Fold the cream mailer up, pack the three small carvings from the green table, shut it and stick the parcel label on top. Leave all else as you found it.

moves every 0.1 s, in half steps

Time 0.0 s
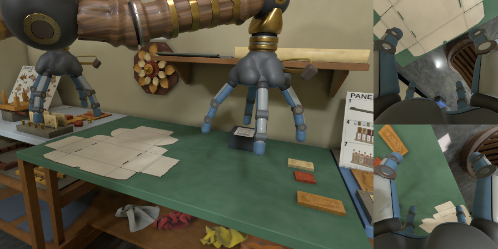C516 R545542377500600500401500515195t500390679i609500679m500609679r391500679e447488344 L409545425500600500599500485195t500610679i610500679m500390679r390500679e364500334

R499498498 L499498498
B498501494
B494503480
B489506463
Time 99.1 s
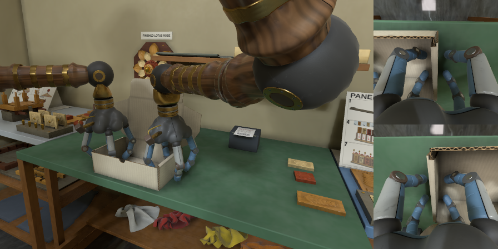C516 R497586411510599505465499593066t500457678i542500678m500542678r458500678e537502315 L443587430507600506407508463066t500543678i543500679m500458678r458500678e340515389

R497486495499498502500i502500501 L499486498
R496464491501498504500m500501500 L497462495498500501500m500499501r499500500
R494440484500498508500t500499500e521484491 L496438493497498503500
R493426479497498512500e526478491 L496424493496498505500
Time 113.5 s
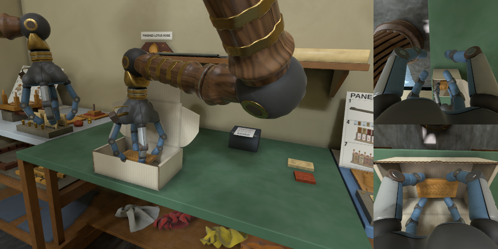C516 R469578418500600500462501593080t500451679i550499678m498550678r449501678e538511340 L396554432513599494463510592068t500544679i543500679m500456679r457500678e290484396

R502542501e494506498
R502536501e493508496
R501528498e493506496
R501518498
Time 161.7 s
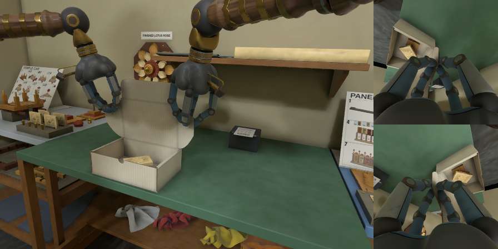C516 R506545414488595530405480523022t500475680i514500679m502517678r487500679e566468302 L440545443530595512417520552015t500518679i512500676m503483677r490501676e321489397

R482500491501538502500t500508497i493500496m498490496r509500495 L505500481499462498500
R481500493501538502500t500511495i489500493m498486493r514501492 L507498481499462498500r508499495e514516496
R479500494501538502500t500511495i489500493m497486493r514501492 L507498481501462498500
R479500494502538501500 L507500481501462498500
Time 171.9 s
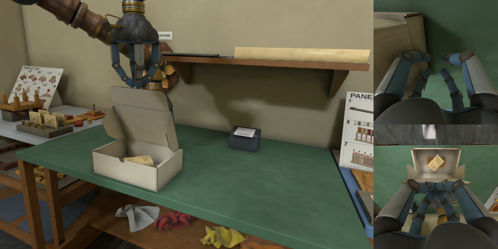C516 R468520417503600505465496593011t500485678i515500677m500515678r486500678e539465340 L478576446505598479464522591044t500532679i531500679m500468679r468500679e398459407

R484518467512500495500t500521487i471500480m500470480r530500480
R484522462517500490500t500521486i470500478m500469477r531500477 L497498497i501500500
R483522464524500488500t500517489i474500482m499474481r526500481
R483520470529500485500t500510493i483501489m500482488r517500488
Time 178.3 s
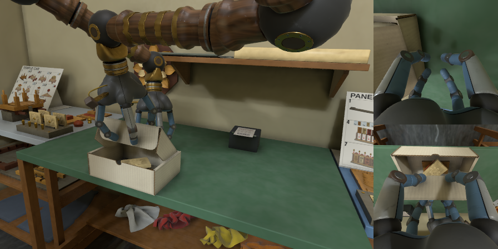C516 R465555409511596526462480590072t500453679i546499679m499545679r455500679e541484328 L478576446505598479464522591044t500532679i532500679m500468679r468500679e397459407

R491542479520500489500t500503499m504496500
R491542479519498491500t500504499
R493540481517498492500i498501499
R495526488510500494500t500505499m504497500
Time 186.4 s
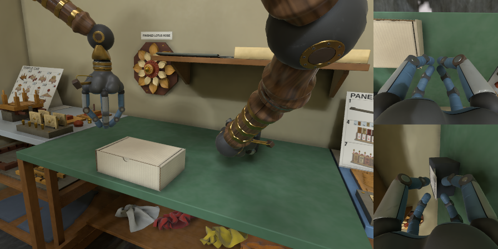C516 R563573466536521591429569513047t500466679i534500678m500533679r466500679e541490323 L434559442500600500407500463016t500518679i517500678m500482679r483500679e353428417

hold
hold
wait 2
R498496499
R498496501
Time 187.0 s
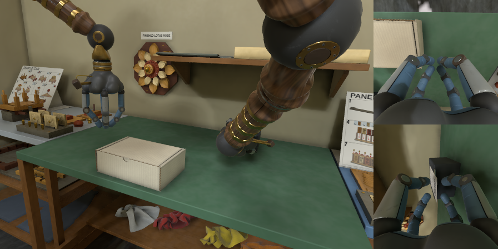C516 R564573467537521591429569513047t500466679i534500678m500533679r466500679e541490323 L434559442500600500407500463016t500518679i517500678m500482679r483500679e353428417

hold
hold
hold
Rt500505500i496500500m500496500r504500500
hold
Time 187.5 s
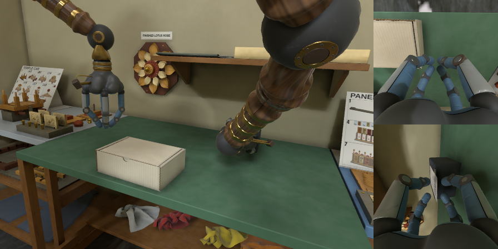C516 R564573467537521591429569513043t500469679i532500679m500532679r468500679e541490324 L434559442500600500407500463016t500518679i517500678m500482679r483500679e353428417

Rt500505500i496500500m500495500r505500500
Rt500505500i496500500m500495500r505500500
Rt500505500i496500500m500495500r505500500
Rt500505500i496500500m500495500r505500500
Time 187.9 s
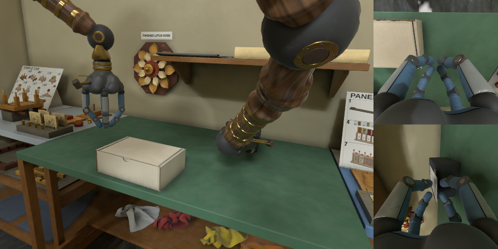C516 R564573467537521591429569513030t500475679i527500679m500526679r474500679e541490324 L434559442500600500407500463016t500518679i517500678m500482679r483500679e353428417

Rt500505500i495500500m500495500r505500500
Rt500505500i495500500m500495500r505500500
Rt500505500i495500500m500495500r505500500
Rt500505500i495500500m500495500r505500500
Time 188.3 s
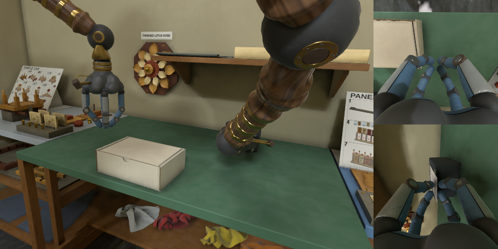C516 R564573467537521591429569513019t500482679i522500679m500520679r480500679e541490324 L434559442500600500407500463016t500518679i517500678m500482679r483500679e353428417

Rt500505500i495500500m500494500r505500500
Rt500506500i495500500m500494500r506500500
Rt500506500i495500500m500494500r506500500
Rt500506500i495500500m500494500r506500500
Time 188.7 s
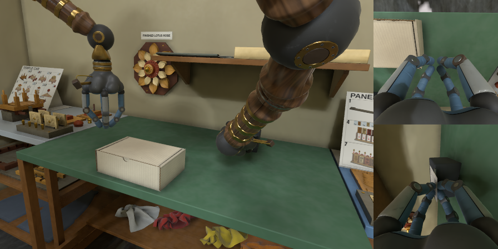C516 R564573467537521591429569513006t500488680i516500679m500514680r486500680e541490324 L434559442500600500407500463016t500518679i517500678m500482679r483500679e353428417

Rt500500499i494500499m500494499r506500499
Ri494500500m500498499r507500499
Ri494500500r503500499
Rt500506498i495500497m500493496r506501496
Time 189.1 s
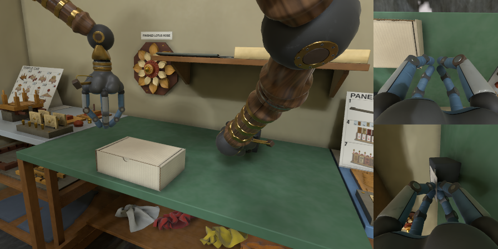C516 R564573467537521591429569513006t500486679i512500681m500513680r488499681e541490324 L434559442500600500407500463016t500518679i517500678m500482679r483500679e353428417

R499496498t500511495i489500492m500486492r513501491
Rt500515492i483500487m500480488r520501487
Ri483500488m500480488
hold
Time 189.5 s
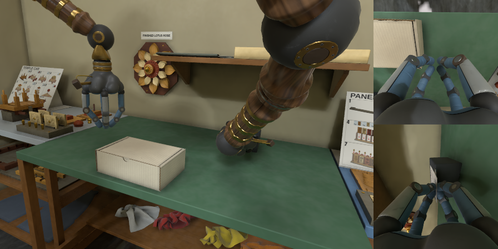C516 R564573467537521591429569513001t500489679i511500678m500510679r489500679e541490324 L434559442500600500407500463016t500518679i517500678m500482679r483500679e353428417

Ri484500490
hold
hold
R493496488
R489492478
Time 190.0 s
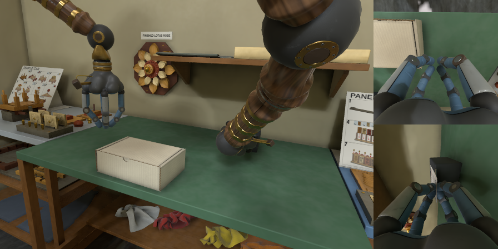C516 R564573467537521591429569513001t500489679i511500678m500511679r489500679e541490323 L434559443500600500407500463016t500518679i517500678m500482679r483500679e353428417

R484486468e521488485
R483476458e529482477
R484462454i485501491e538476469
R479454450e543470464
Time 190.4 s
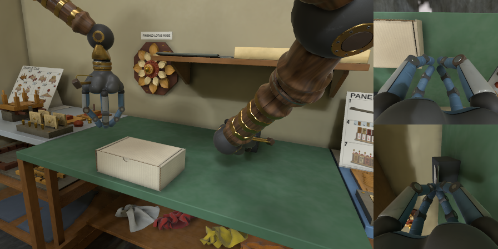C516 R561568459537521591429569513001t500490679i511500678m500510679r490500679e549485317 L434559442500600500407500463016t500518679i517500678m500482679r483500679e353428417

R480454453
R482460460
R488476476
hold
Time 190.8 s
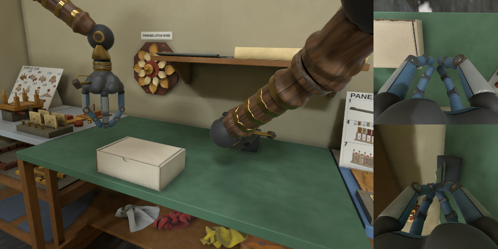C516 R557561451537521591429569513001t500490679i511500678m500510679r490500679e557479310 L434559442500600500407500463016t500518679i517500678m500482679r483500679e353428417

Rt500511494i489501494m500484491r516500491
R499498498t500510495i492501495m500486492r513500492
Rt500509495i489500493
R495496496
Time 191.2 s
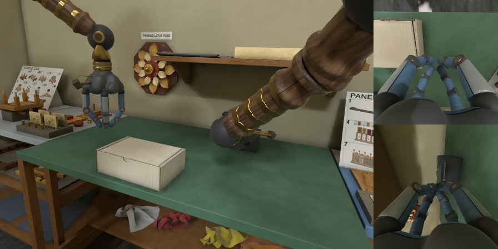C516 R557561451536521591429569513001t500490679i512500678m501510679r490500679e557480310 L434559442500600500407500463016t500518679i517500678m500482679r483500679e353428417

R474492489
R448486477
R422480466
R408478459t500511494i487500492m500484490r515500491e498500501
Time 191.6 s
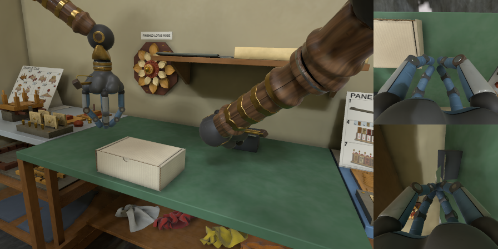C516 R547558446536521591429569513001t500490679i512500678m501510679r489500679e558479308 L434559442500600500407500463016t500518679i517500678m500482679r483500679e353428417

R398478457t500512493i485500491m500482489r517500490e494504507
R395478458t500513493i483500490m500481488r519500489e490514507
R395484458500502500500t500513492e485522510
R396488456e477528514
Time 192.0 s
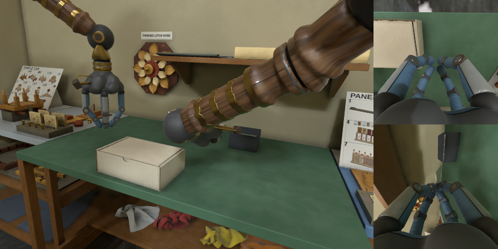C516 R525554436537522590429569513001t500490679i511500678m501510679r490500679e557481308 L434559442500600500407500463016t500518679i517500678m500482679r483500679e353428417

R396494456e473534515
R396502456e466542517
R396506456502502499500e459546520
R396510456
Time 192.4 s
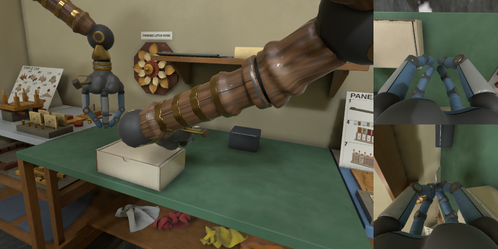C516 R503554427538521590429569513001t500490679i511500678m501510679r490500679e551489311 L434559442500600500407500463016t500518679i517500678m500482679r483500679e353428417

R396510456
R396510456
R398508457
R402510458500502500500
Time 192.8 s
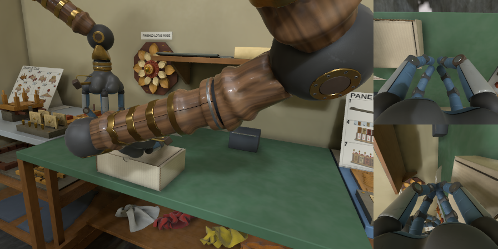C516 R481557417538521590429569514001t500490679i511500678m501510679r490500679e540500314 L434559442500600500407500463016t500518679i517500678m500482679r483500679e353428417

R417508462m499481488
R436506470e460528518
R465502484
R489500495
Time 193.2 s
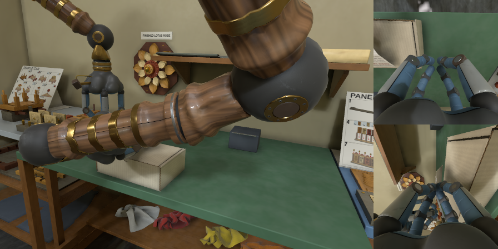C516 R467558411539521590429569514001t500490679i511500678m501510679r490500679e531507317 L434559442500600500407500463016t500518679i517500678m500482679r483500679e353428417

hold
hold
hold
Ri483500489
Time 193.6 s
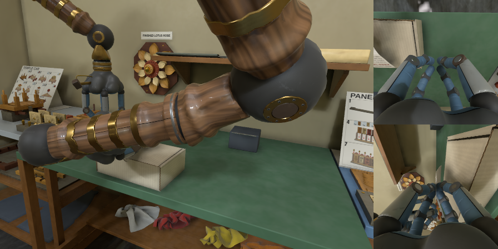C516 R467558411539521590429569515001t500490679i511500678m501510679r490500679e531506317 L434559442500600500407500463016t500518679i517500678m500482679r483500679e353428417

hold
R501500498
hold
hold
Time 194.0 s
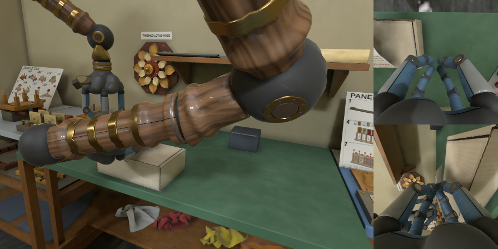C516 R467559411539521590429569514001t500490679i511500678m501510679r490500679e531507317 L434559442500600500407500463016t500518679i517500678m500482679r483500679e353428417

R501498496
hold
R501500498 L512498493
R501504498495502503500 L535498487502502501500
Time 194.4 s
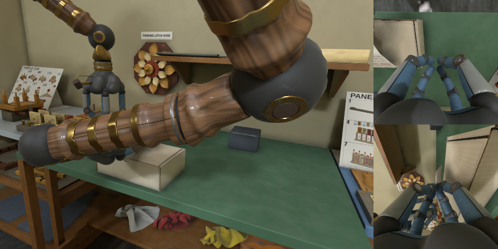C516 R467559411539521590429569514001t500490679i511500678m501510679r490500679e531506317 L435559442500600500407500463016t500518679i517500678m500482679r483500679e353428417

R501508496493502504500 L560498479e552516500
R499510496491502504500m499481489 L575496475500502500500e565512498
R499512496490502506500 L581498471500504500500e572514495
R499512496488502507500 L580502466e572522493
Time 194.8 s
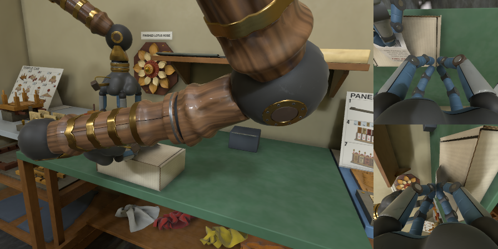C516 R467562410540530587427567510001t500490679i511500678m500510679r490500679e531507316 L452559437500600500406500466016t500518679i517500678m500482679r483500679e366430417

R500512494488502507500 L577506463e571524491
R498514493486500506500 L575510461e567528490
R497512495486500506500 L570514464e566530487
R497510495488500505500 L561520467e560532486
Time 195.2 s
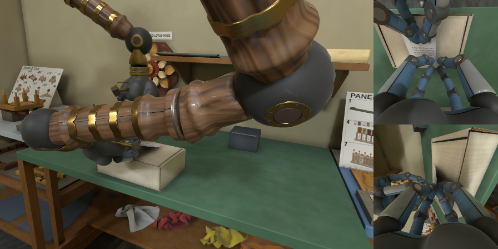C516 R466566409538540583424565504001t500490679i511500678m500510679r490500679e532507315 L469563429499600500406499466016t500518679i517500678m500482679r483500679e380434415

R497508495493500502500 L547528474e547534486
R499500498498500501500 L529528485e536532489
L511532491
L504524495
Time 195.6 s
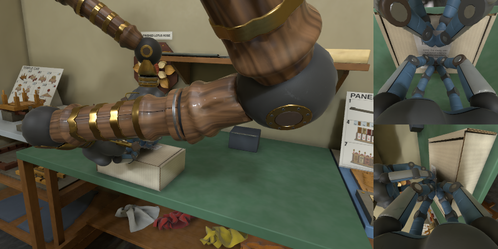C516 R466566409538542582423564503001t500490679i511500678m500510679r490500679e532508315 L475569427499600500406499466015t500517679i517500678m500483678r483500679e388440413

L500514500
R498500499t500511494i486500491m498484491r516500490 L499510498r499500501
Rt500512493i484500490m498483489r518500489
Rt500511494i486501491m498484491r516500490
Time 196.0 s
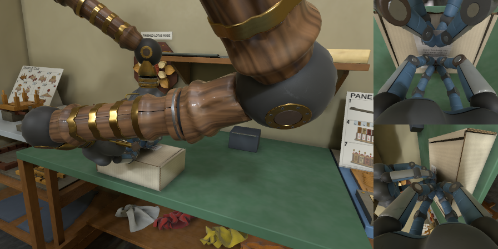C516 R466566409538542582423564503001t500490679i511500678m500510679r490500679e532508315 L475569427500600500406500466015t500518679i517500678m500483678r483501678e389441412

Rt500509495i488501493m498487493r513500492 Li501500501r498499501
L497510497m499498501
Rt500507496i491500495m499490494r510500494 Lm499498502
Rt500502499i497500498m500496498r504500498 Lm499497502
Rt500499500i501500500m500501500r499500500 Lr497499502
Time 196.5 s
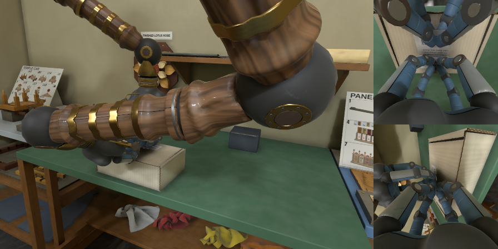C516 R466566409538542582423564503002t500489679i512500679m501511679r489500679e532508315 L475569427500600500406500466014t500518679i517500679m500484678r483501678e389441413

Rt500499500m500501500r499500500
Rt500498500i501500500m500502500r499500500 Lm499496502
Rt500498499i502500499m499503499r498500499
Rt500495499i505500499m499508499r495500499 Li502500501r496498502
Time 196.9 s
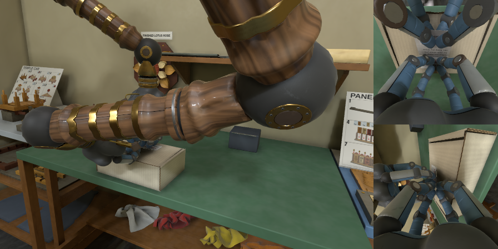C516 R466566409538542582423564503006t500486679i515500678m501512678r487500679e532508315 L475569427500600501406500466014t500518679i517500679m500484678r483501678e388441413

Rt500490500i511500500m499514500r490500500 Lm499495502
Rt500486500i517500500m498521500r485500500 Lm499495503
Rt500487500i521500500m497524500r485500500 Lt500501501
Ri521500501m499521500 Lm499495503r495498503
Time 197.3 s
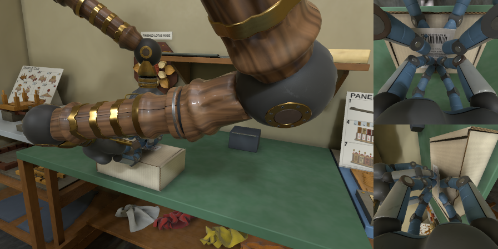C516 R466565410538542582423564503037t500471679i527498676m497528675r471500678e532507315 L475569427500600500406500466014t500517679i518500679m500484678r483499678e388441413

Rt500496500i519501502m501519502 Lm499494503
Ri518502503m503516503
Ri517503503m505514504 Lm500494503
Ri517504504m505513505 Lm500493503
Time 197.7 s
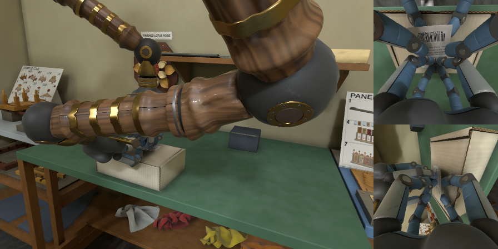C516 R466565409538543582423563502045t500468679i531498676m496533675r468500679e533507315 L475569427500600501406500466014t500517679i518500679m499484678r483499679e389441413

Ri517504505m506513506 Li501500501r495500502
Ri517505505m507512506
Ri516505505 Lr494500502
R501512496501500498500i516506505m507509504 Lm501493503r494500503
